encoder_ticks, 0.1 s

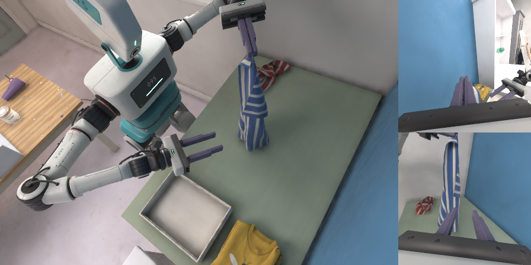R joints 126 65 -127 127 -48 5 -33, 483 -71 294, 50 82 -27, 85 -52 0, 46. L joints 105 65 -62 111 104 -45 -172, 508 133 527, 65 -74 -17, -75 -66 0, 2. Torso joints 301. Base. Camera 770 -321 1004, -43 30 -85, 80 57 -20
3481,2793,599,3496,1500,2100,1667,46,3239,2785,1344,3314,3237,1532,95,2,301,0,0,2048

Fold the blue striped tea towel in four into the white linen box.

3657,2719,402,3537,1519,1994,1723,46,3227,2783,1338,3324,3222,1548,103,1,301,0,0,2048
